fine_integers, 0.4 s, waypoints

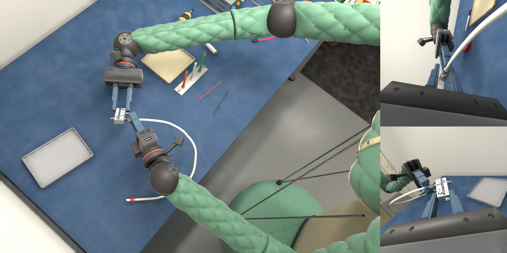R 781 219 133, -52 84 -17, 85 52 -7, 29. L 724 234 151, 87 -49 -12, -12 4 -99, 21. Camera 457 593 1112, 11 -41 -90, -83 -54 14
78123,21882,13257,-9235,-15366,-6849,2889,72427,23403,15136,-10076,16809,-15077,2074

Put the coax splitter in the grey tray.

78176,21935,13805,-9861,-16571,-6297,0,72484,23447,15213,-9959,18042,-13784,2032
